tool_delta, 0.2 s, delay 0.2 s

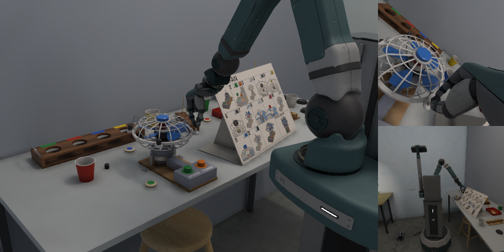R 29 425 1114, 0 100 0, -56 0 83, 2, tips 15 35 124, 16 59 125, 7 44 63. Base. Camera 580, 1 37 93, 100 -2 0

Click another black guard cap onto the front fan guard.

R499500504500500500498t503511497i502489496m500501499 B500500500
